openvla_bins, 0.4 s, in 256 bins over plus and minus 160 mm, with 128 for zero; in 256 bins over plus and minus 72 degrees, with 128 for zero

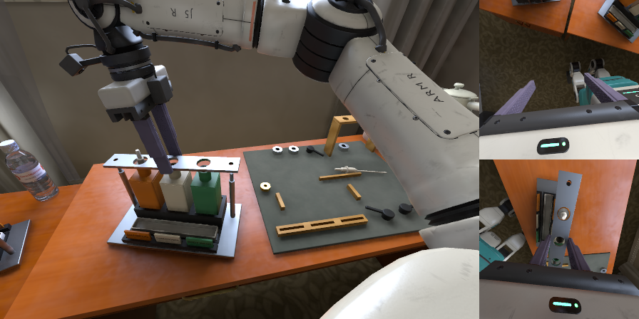R -141 1 422, 14 80 58, 12 -60 79, 42. L -367 101 -24, 0 79 61, 83 -34 44, 128. Base. Head -34 37. Camera 432, 0 -79 -61

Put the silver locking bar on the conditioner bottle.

127 133 132 128 129 127 63 128 128 128 128 128 128 255 128 128 128 128 128
